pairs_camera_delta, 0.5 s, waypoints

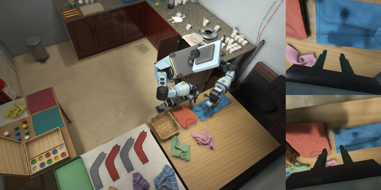R 476 77 1750, 18 76 62, 81 -47 34, 41. L 631 139 1718, 8 71 70, 90 -36 26, 42. Base. Camera 2361, 3 -56 -83

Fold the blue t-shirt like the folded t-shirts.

R: position x=+35 y=+43 z=+85 rotation rx=+3.4 ry=-0.5 rz=+5.7 | L: position x=-48 y=+84 z=+51 rotation rx=+3.3 ry=-5.7 rz=-2.6 | base forward=+0 left=+0 turn_left=+0.0
